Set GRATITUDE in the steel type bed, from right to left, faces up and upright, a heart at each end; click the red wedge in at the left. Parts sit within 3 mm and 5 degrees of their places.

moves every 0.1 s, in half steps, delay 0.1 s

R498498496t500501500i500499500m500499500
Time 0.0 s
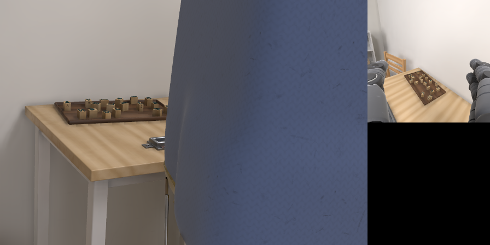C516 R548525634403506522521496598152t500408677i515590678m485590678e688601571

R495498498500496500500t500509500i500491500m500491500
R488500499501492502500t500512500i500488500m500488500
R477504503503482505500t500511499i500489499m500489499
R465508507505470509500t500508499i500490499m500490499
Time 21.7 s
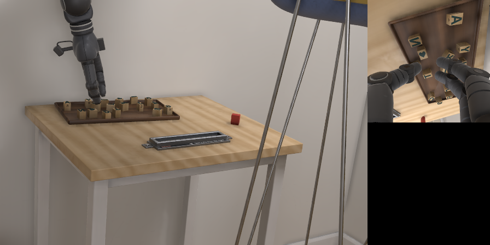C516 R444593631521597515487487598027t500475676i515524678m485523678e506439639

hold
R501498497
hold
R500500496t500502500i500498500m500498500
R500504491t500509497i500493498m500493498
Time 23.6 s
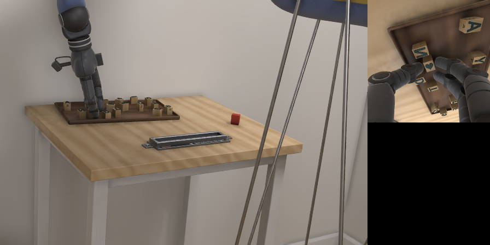C516 R444603629521597515486487598020t500478676i515521678m485520678e503446636

R501496497
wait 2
R501496497t500504500i500497500m500496500
Ri500496500m500495500
Rt500504500m500495500
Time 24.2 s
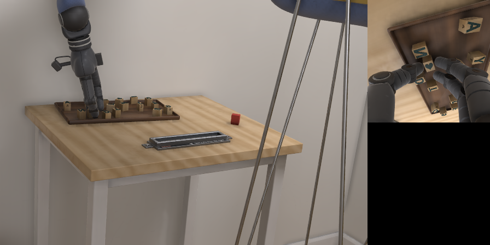C516 R443603629521597515486487598017t500480676i515520678m485519678e503446636

Rt500504500i500496500m500495500
Ri500496500m500497500
Rt500502499i500499499m500499499
Rt500504498i500497499m500498499
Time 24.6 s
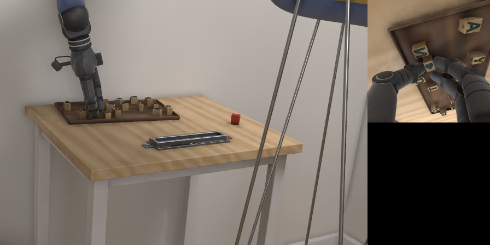C516 R443603629521597515486487598010t500483677i515517678m485514678e503446636

Rt500506497i500495498m500496498
R501494497
R501484497t500506498i500493498m500496499
R504468495
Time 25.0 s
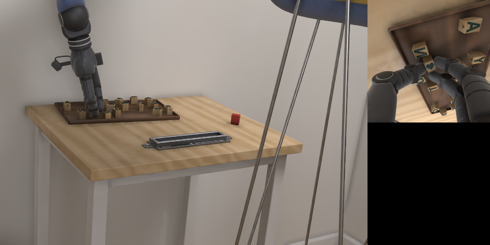C516 R443603629521597515486487598007t500485675i515518678m485510676e503446636

R519450492501506502500
R538438486500516500500i500492498
R566450479500534500500i500491497
R590472470502550499500
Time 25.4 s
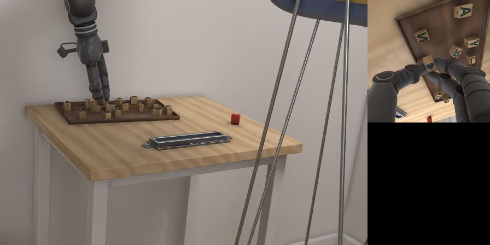C516 R449593627522597514495487599006t500485676i515518678m485509676e508439641

R603488468501560497500
R602494466499562498500
R602500466499564498500
R604500465499564498500
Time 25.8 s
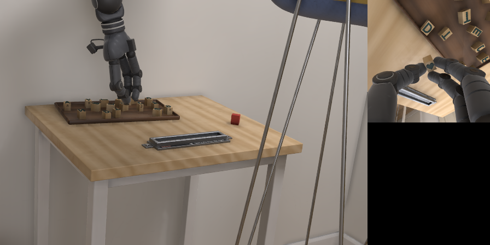C516 R470590620525597504537487592006t500485676i515518678m485509676e523440653

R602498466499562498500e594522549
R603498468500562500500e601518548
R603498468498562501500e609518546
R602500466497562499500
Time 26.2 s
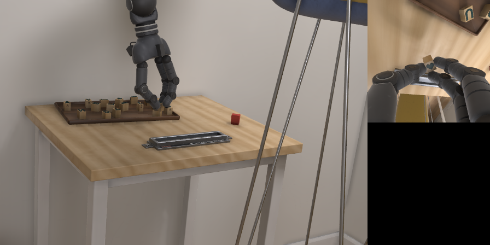C516 R492591612524597492575487565006t500485676i515518678m485509676e544445663

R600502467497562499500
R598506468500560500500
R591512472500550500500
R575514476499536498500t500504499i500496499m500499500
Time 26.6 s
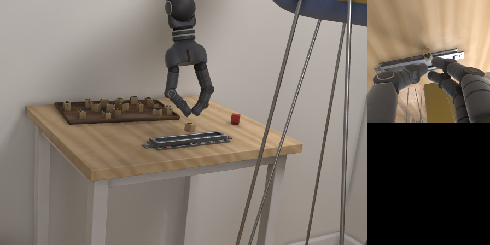C516 R513592605518597482596488527000t500488674i515512676m485509676e569449671

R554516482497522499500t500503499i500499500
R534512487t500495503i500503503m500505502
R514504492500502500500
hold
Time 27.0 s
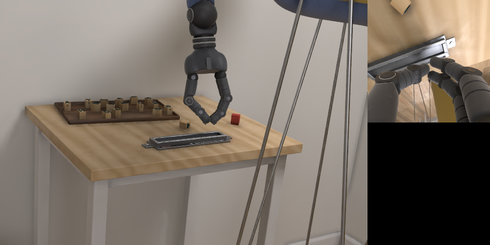C516 R523595602515596479598488514000t500489675i515512677m485510677e583453672

R501498497i500501500
hold
R500496500500502500500t500494500i500506500m500507500
R495496507502508499500t500489500i500511500m500511500
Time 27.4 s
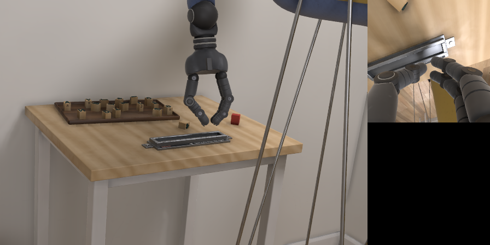C516 R523595602515596479598487513006t500485677i515513678m485513678e583453672

R492498515506522499500
R490498519512540496500
R489496522515558494500
R486496525517574493500
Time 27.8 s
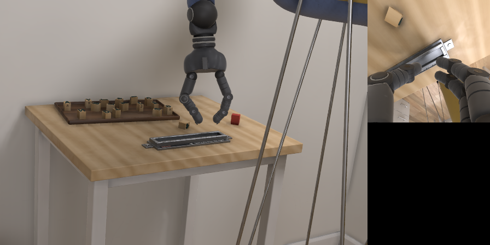C516 R521595606513597481598485491027t500475677i515524678m485524678e585453673

R487498530520586494500e522500502
R484498529518590495500
R483498527516590496500
R485500526516590496500
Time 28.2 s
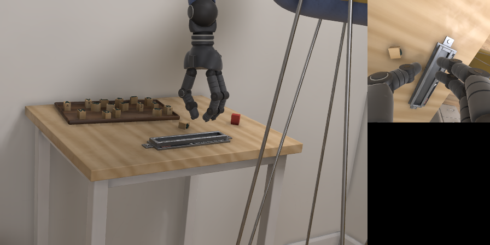C516 R518595613508599486572485432027t500474677i515524678m485524678e589453673

R483502527515592499500e518508500
R482504526514592501500e518508500
R483504523513586502500e518510500
R484504520508576502500e517514498
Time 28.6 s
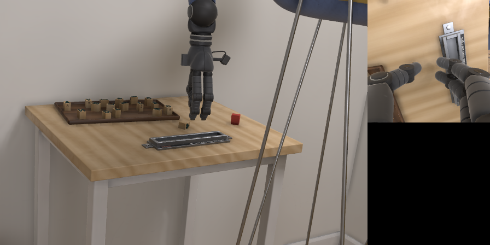C516 R514596619502600493513493401027t500474677i515524678m485524678e593455673

R485504519506560503500e512510498
R490504515504538503500
R492504511503518501500
hold
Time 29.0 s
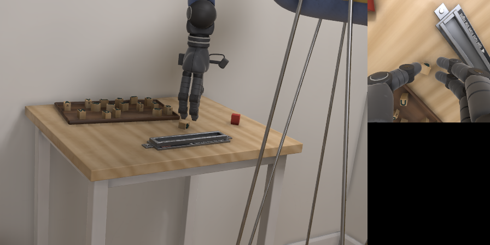C516 R511598624498600496475496403027t500474677i515524678m485524678e595457672

hold
hold
R499502498
R497510499
R497518499500496500500
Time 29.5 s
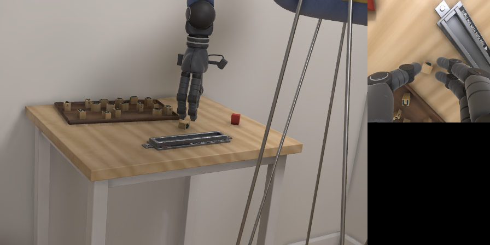C516 R511598624498600497474497403027t500474677i515524678m485524678e594458672

R498524501500494500500
R500524500
R501520497
R501514497501500502500
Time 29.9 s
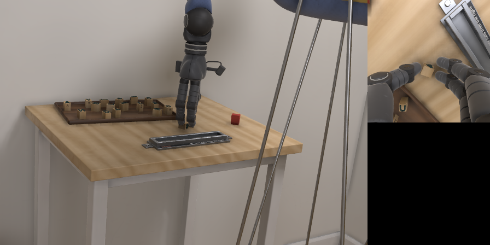C516 R510604625499600497477496403027t500474677i515524678m485524678e593461671

R501510497
hold
R501502497
hold
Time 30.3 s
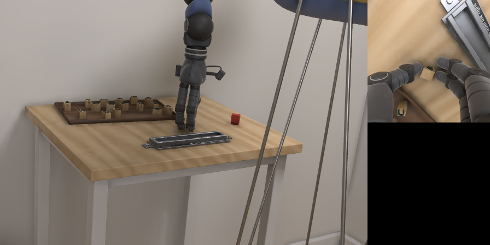C516 R510606625498600497477497403027t500475676i515524678m485524678e593462671

hold
Rt500504500i500495500m500495500
hold
Rt500504500i500495500m500495500
Rt500504500i500495500m500495500
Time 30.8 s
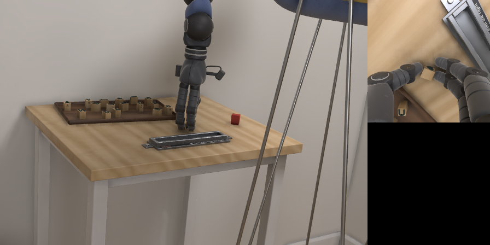C516 R510606625498600498477497403021t500477676i515520678m485520678e592462671

Rt500504500i500495500m500495500
Rt500502499i500499499m500498499
Rt500504498i500498499m500497498
Rt500507497i500497498m500495497
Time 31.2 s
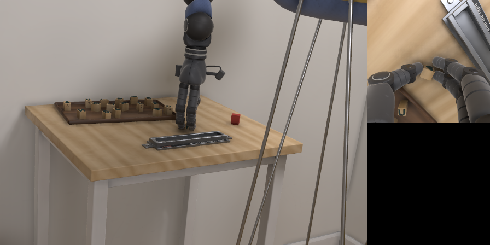C516 R510606625498600498477497403018t500477676i515516678m485519678e592462671

hold
Rm500494498
hold
hold
R503492496
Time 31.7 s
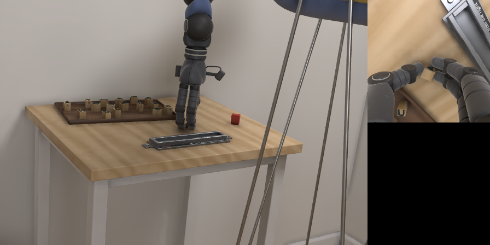C516 R510606625498600497477497403015t500479675i515513676m485519678e592462671

R503482496
R500464500496506497500
R501446506493516490500e497472506
R500440516487534480500e488470507
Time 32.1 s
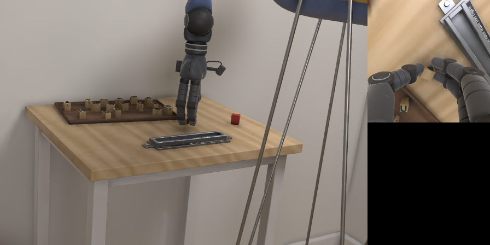C516 R510601625499600495474495404014t500480675i515513676m485519678e594460672

R499450528478554471500e486482503
R504466541467568468500e496492502
R506478549461572469500
R509484554455574474500
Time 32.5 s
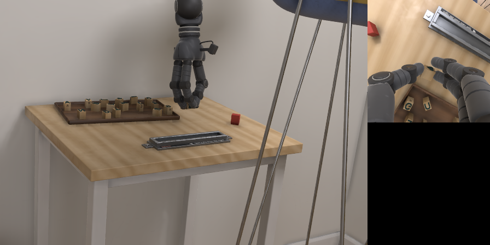C516 R511592632512596473436487424014t500480675i515513676m485519678e593456673

R510492553453572480500
R516498555450574488500
R515502553450572495500
R517506552454570502500e572526491
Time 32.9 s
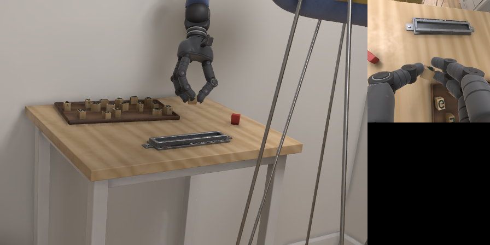C516 R513591643498578438406477475014t500480675i515513676m485519678e602460672

R516510546457566509500e575514492
R518512542461562512500e578512490
R517512532469550514500e572518486
R512510523478540514500e564522484
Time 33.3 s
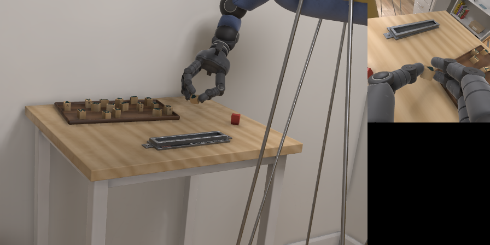C516 R516593653462555426408472527014t500480675i515513676m485519678e618463670

R509510518482536514500e559528482
R509510518482536514500e559534480
R509512518482536514500e553540476
R508514516483534516500e547546473
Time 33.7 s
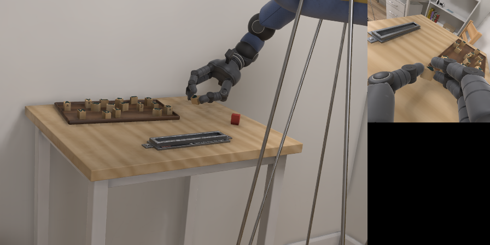C516 R518595658440540431420470552014t500480675i515513676m485519678e631467666

R508514516486532516500e539554470
R508516514490526515500e530556471
R507516512494518510500t500504499m500492497
R503512505497512506500
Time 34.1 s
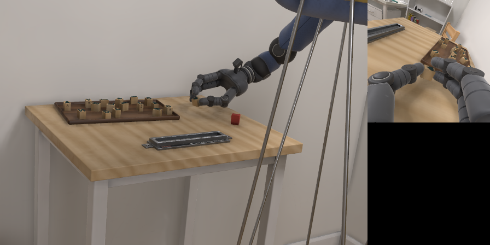C516 R519598663424528441435469569014t500480675i515513676m485519678e639475661

R500504500499506503500
hold
hold
hold
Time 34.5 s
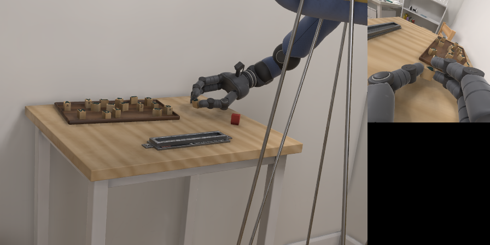C516 R520599664422526443438468572014t500479676i515513676m485519678e640479659

hold
R501504497
R501512497
R501514497
R501512497
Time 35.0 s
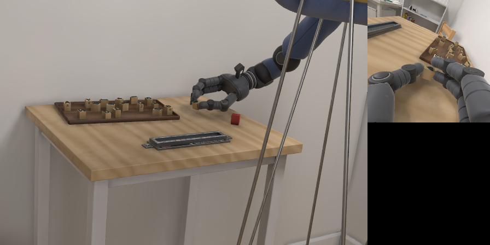C516 R520601664422526444438468572014t500479676i515513676m485519678e640480659

hold
hold
hold
R499498498
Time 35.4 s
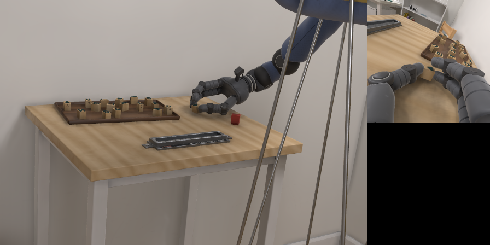C516 R520603664422526444438468572014t500479676i515513676m485519678e639482658

R499502498
R501504497
R501504497
R499502498
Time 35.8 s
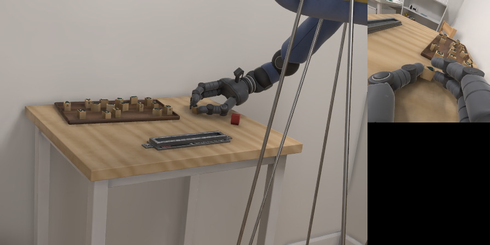C516 R520604664422526444438468572014t500479676i515513676m485519678e638482658

R499502498
R501504497
R501496497
hold
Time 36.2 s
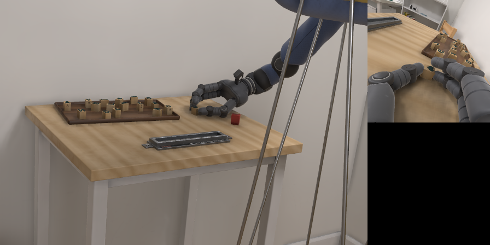C516 R520605663422526444438468572014t500479676i515513676m485519678e638484658

hold
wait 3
R502496499
R504498500
R505498502
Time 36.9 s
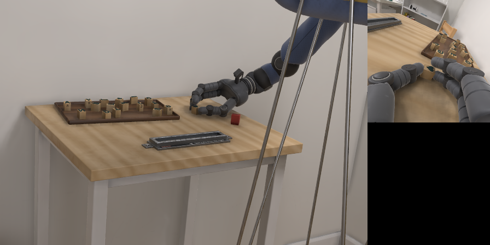C516 R520605664422526444438468572014t500479676i515513676m485519677e638483658

R504498500
hold
hold
hold
